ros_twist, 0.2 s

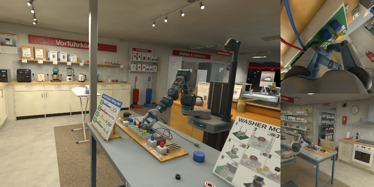R 745 61 69, 76 1 -65, 65 5 76, 0, tips 0 9 144, 12 0 153, 0 -22 98, -11 0 153. Base. Camera 1295 1004 467, -47 -87 -15, -88 47 5

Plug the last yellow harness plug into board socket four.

twist: {linear: {x: 0.001, y: 0.003, z: 0.005}, angular: {x: 0.00, y: 0.00, z: 0.00}}
gripper: {position: 0.000}
thumb: {thumb_x: 0.000, thumb_y: 0.000, thumb_z: 0.000}
index: {index_x: 0.000, index_y: 0.000, index_z: 0.000}
middle: {middle_x: 0.000, middle_y: 0.000, middle_z: 0.000}
ring: {ring_x: 0.000, ring_y: 0.000, ring_z: 0.000}
cmd_vel: {linear: {x: 0.000, y: 0.000}, angular: {z: 0.00}}
